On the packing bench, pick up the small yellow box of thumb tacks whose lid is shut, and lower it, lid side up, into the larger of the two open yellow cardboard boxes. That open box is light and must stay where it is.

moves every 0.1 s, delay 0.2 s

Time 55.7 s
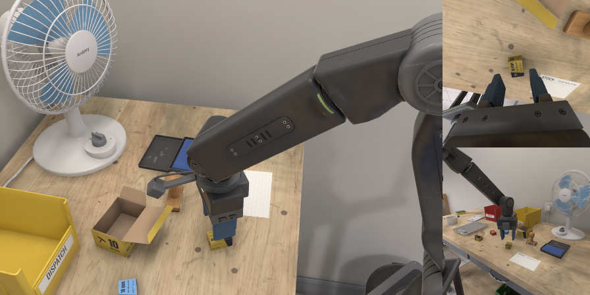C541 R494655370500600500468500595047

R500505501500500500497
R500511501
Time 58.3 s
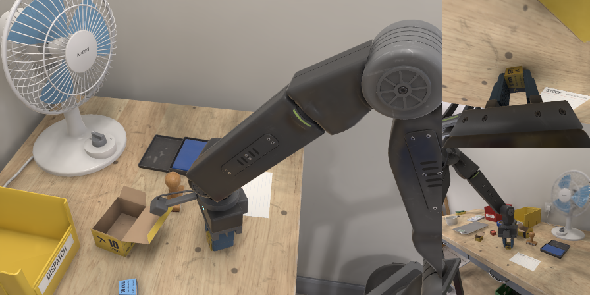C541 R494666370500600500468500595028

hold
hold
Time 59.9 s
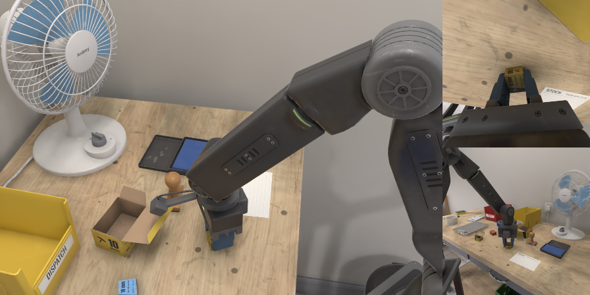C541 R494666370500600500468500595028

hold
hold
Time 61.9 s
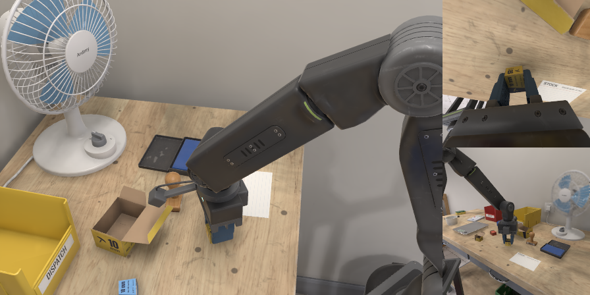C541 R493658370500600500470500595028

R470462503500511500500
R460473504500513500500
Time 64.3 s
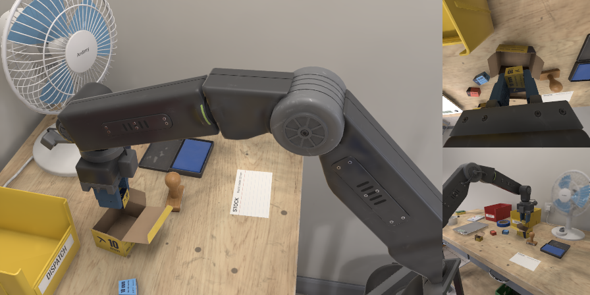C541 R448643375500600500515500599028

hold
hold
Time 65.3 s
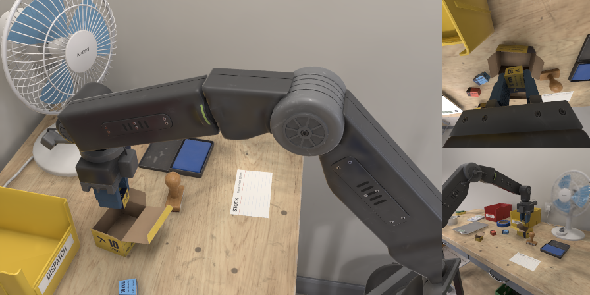C541 R448644375500600500515500599028

hold
hold
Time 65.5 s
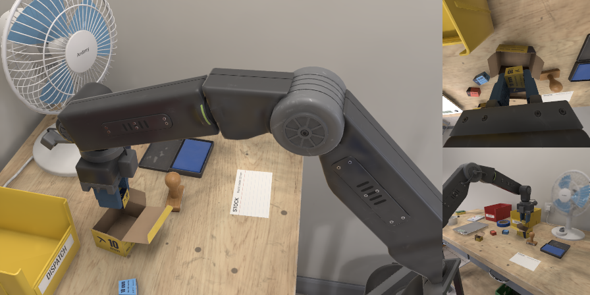C541 R448644375500600500515500599028

hold
hold
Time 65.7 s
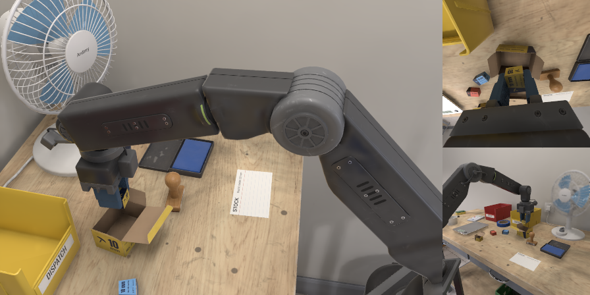C541 R448644375500600500515500599028

hold
hold
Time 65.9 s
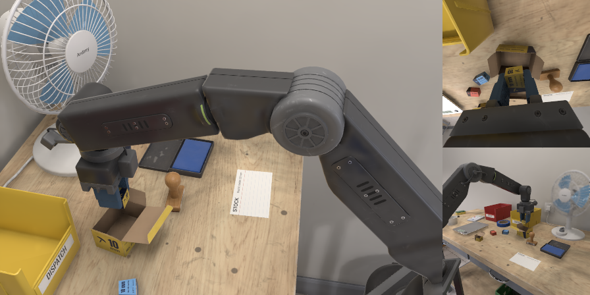C541 R448644375500600500515500599028

hold
hold
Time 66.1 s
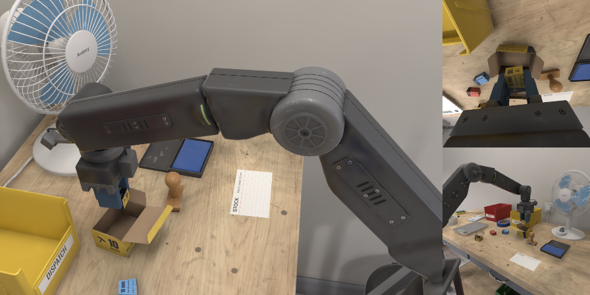C541 R448644375500600500515500599028

hold
hold
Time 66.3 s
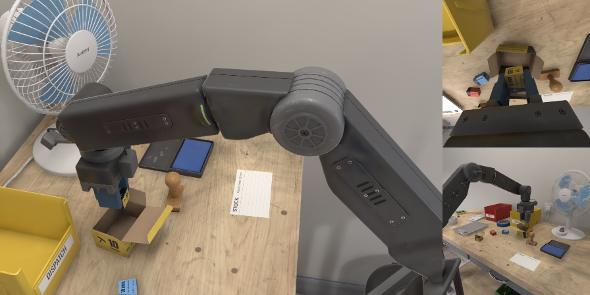C541 R448644375500600500515500599028

hold
hold
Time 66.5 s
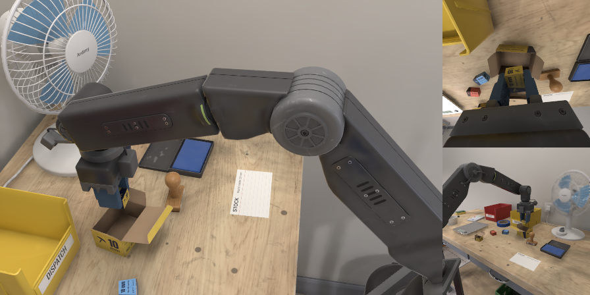C541 R448644375500600500515500599028

hold
hold
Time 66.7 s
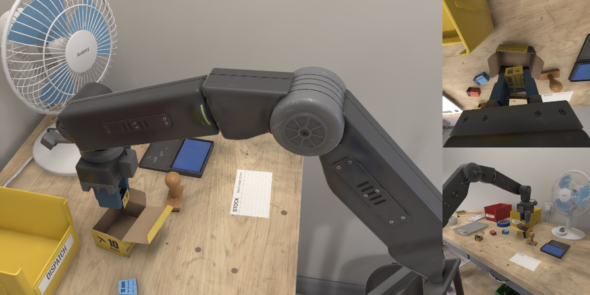C541 R448644375500600500515500599028

hold
hold
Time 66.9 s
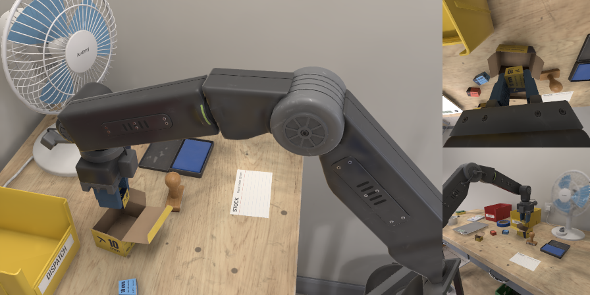C541 R448643375500600500515500599028

hold
hold
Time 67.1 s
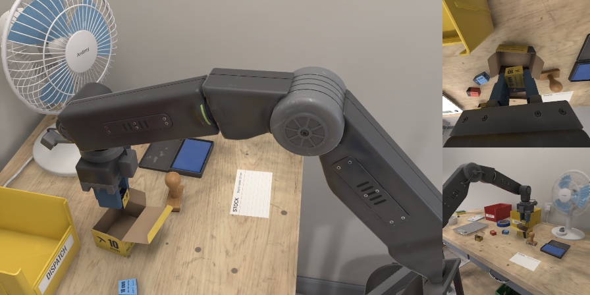C541 R448644375500600500515500599028

hold
R500505500
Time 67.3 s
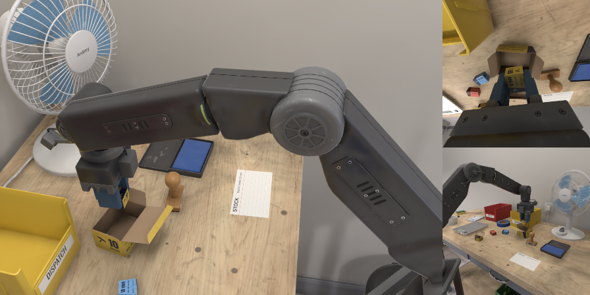C541 R448644375500600500515500599028

R500512500
R500522500
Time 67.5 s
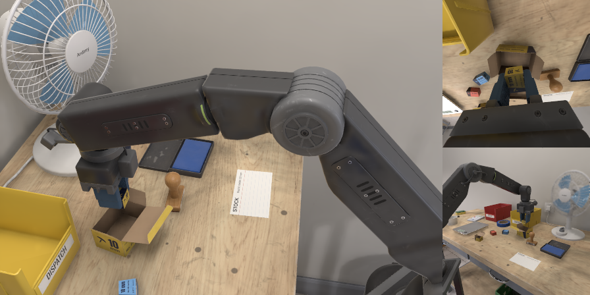C541 R448644375500600500515500599028

R500530500
R499533500
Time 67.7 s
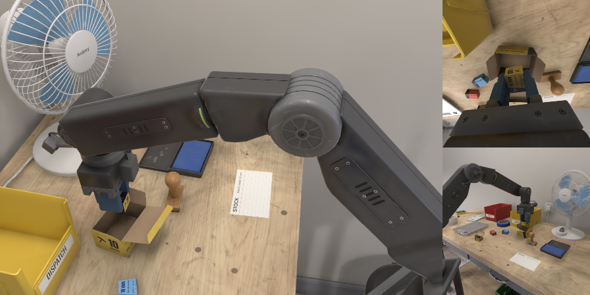C541 R448647375500600500515500599028

R500532500
R500525500500501500500
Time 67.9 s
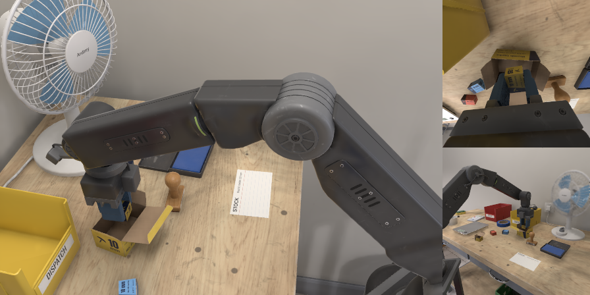C541 R448654375500600500515500599028

R500519500
R500513500500500500500
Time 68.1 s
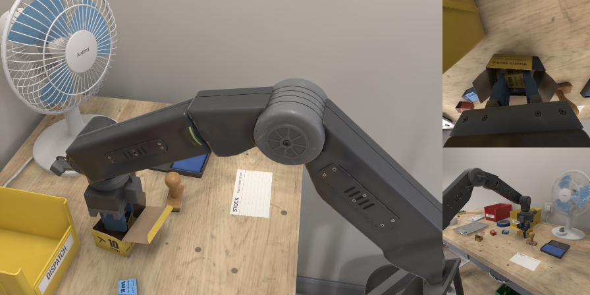C541 R448660375500600500515500599028

R500509499
hold
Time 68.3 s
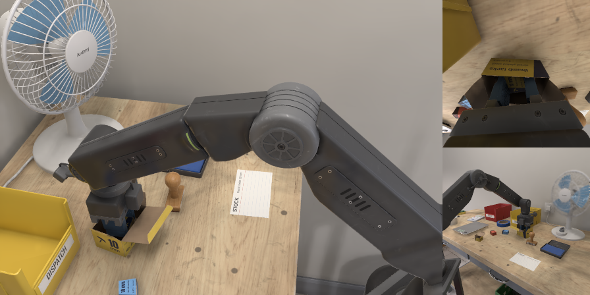C541 R448664375500600500516500599028

R500501500
hold
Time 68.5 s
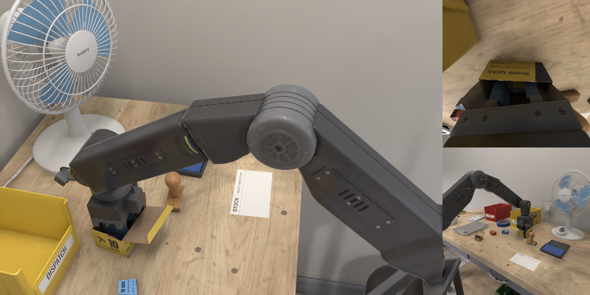C541 R448665375500600500515500599028

hold
hold
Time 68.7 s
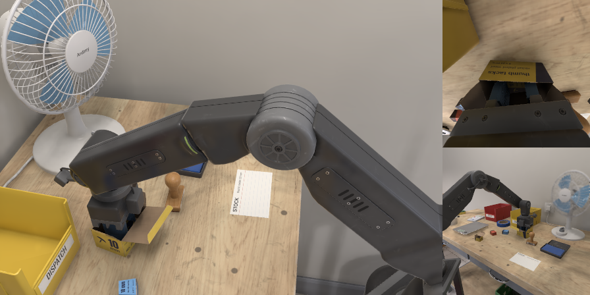C541 R448665375500600500515500599029

R500500500500500500509
hold
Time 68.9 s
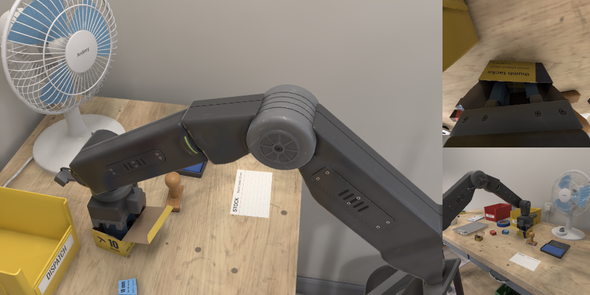C541 R448665375500600500515500599029

hold
hold
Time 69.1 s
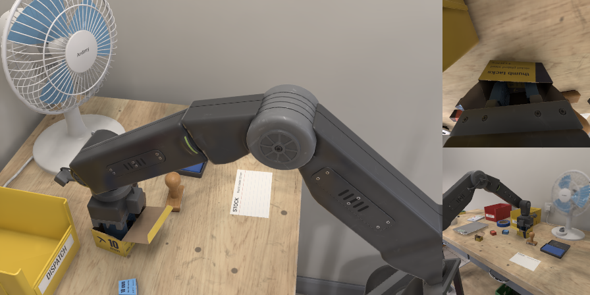C541 R448665375500600500515500599028

R500499500
R500495500
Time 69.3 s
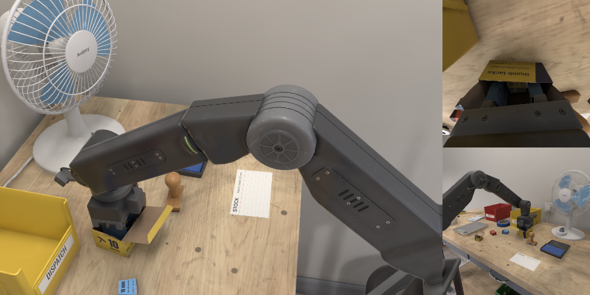C541 R448665375500600500515500599038

R500489500
R500480500
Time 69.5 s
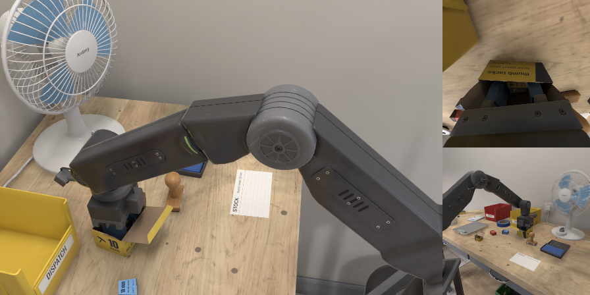C541 R448665375500600500515500599038

R500470500
R500459500
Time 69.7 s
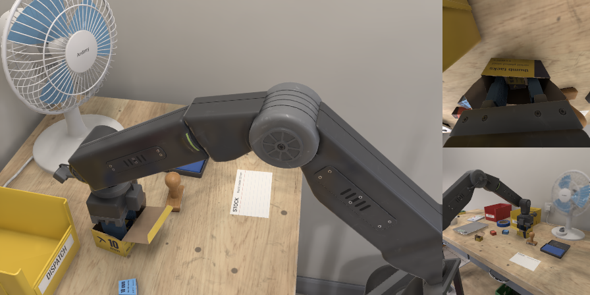C541 R448663375500600500515500599038

R500451500500500500530
R500448500
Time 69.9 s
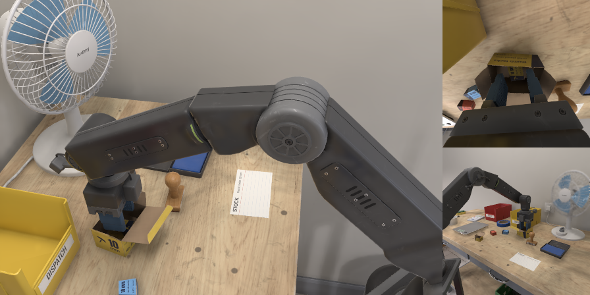C541 R448655375500600500515500599038

R500449500500500500540
R500455500500500500540
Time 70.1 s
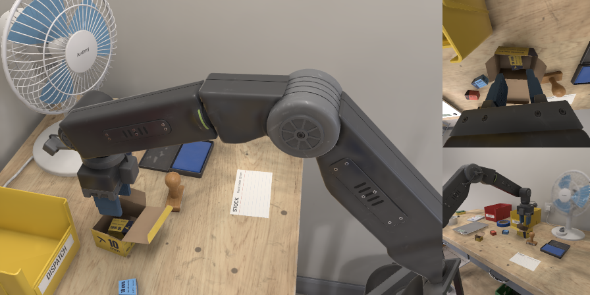C541 R448644375500600500515500599038

R500464500500500500540
R500476500500500499540
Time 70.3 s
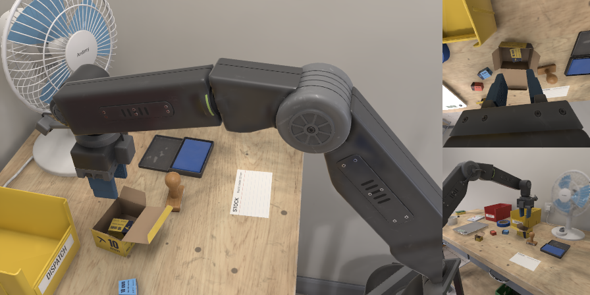C541 R448633375500600500515500599040

R500486500500500499540
R500494500500500500532
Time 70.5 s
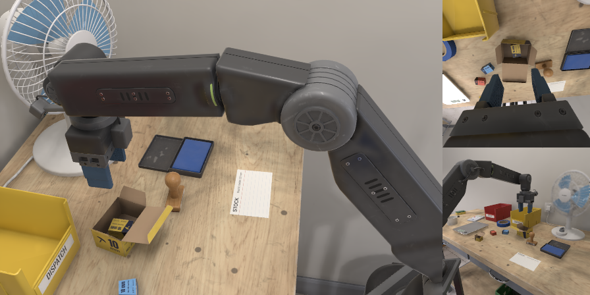C541 R448627375500600500515500599058

hold
hold
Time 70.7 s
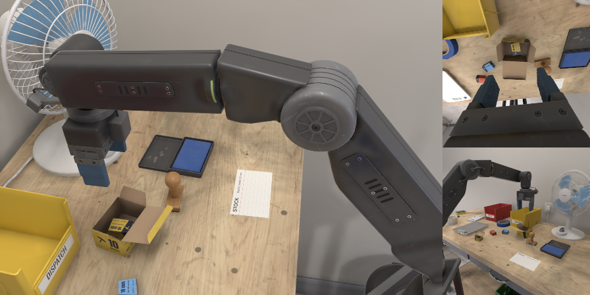C541 R448624375500600500515500599076

hold
hold
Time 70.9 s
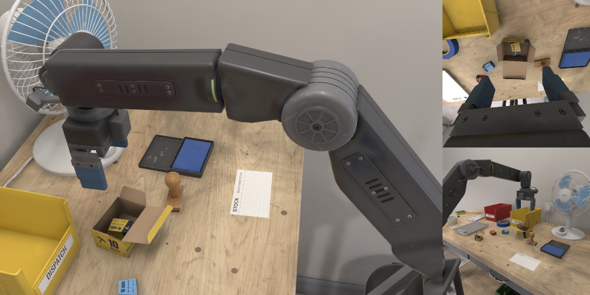C541 R448624375500600500515500599093

hold
hold
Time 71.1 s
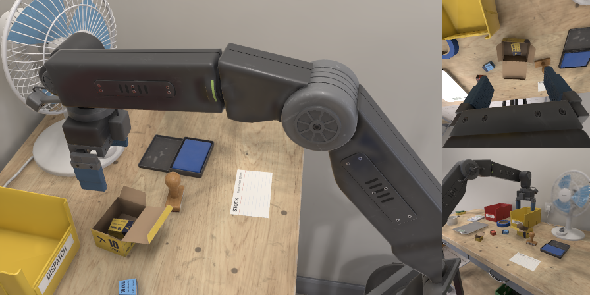C541 R448624375500600500515500599094

hold
hold
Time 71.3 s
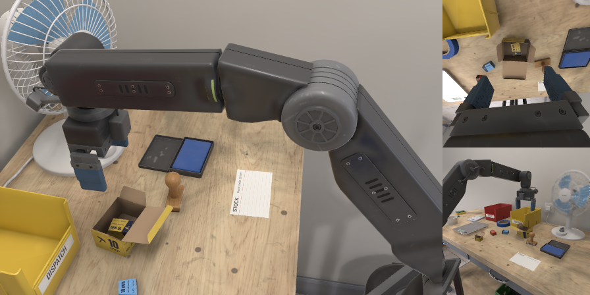C541 R448624375500600500515500599094

hold
hold
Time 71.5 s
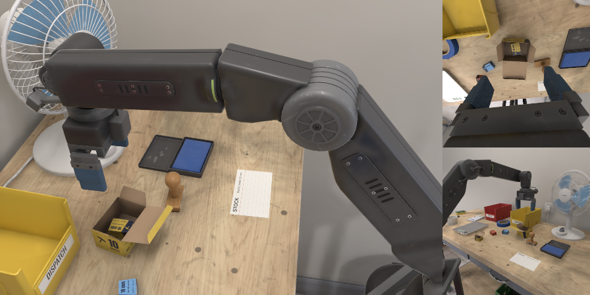C541 R448624375500600500515500599094

hold
hold
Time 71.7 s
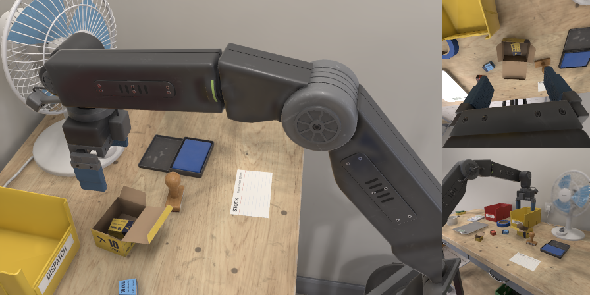C541 R448624375500600500515500599094

hold
hold
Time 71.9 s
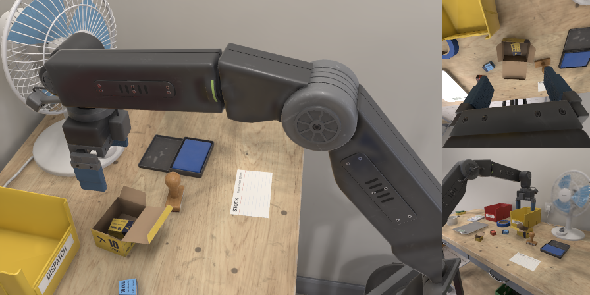C541 R448624375500600500515500599094

hold
hold
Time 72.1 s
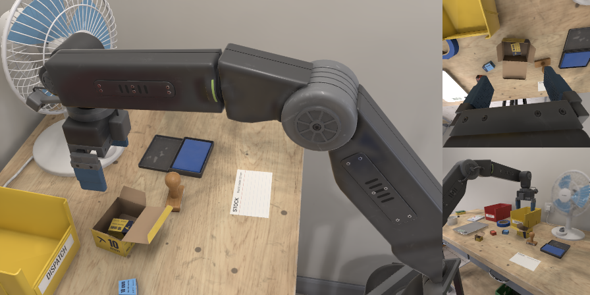C541 R448624375500600500515500599094

hold
hold
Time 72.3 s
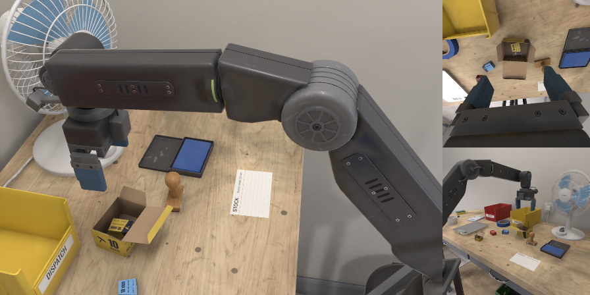C541 R448624375500600500515500599094

hold
hold
